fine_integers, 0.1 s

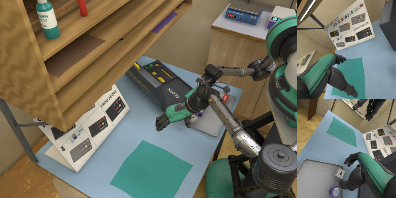R 384 -93 885, 0 1 -100, 74 68 1, 55, tips 15 11 125, 24 81 125, 6 81 125, -10 40 66, -21 39 59. L 489 99 1021, 0 0 -100, -100 0 0, 96, tips 15 12 123, 21 -106 124, 4 -106 125, -13 -107 122, -28 -104 102. Base. Camera 536 775 1846, 6 -70 -71, -100 -8 0
38383,-9340,88464,-12657,-28745,-96,5473,1471,1120,12454,2398,8102,12541,611,8086,12525,-984,4031,6568,-2140,3917,5920,48866,9936,102059,22218,-22197,-11,9600,1512,1202,12308,2105,-10569,12422,400,-10624,12528,-1251,-10686,12156,-2812,-10441,10219,0,0,0

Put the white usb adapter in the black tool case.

38403,-9439,86933,-12531,-28799,-88,4808,1471,1520,12454,2399,7878,12540,614,7854,12520,-997,4037,6560,-2096,3902,5886,48865,9925,102058,22224,-22196,-2,9600,1512,1202,12308,2106,-10569,12422,400,-10624,12529,-1251,-10686,12156,-2812,-10441,10219,11,-3,2
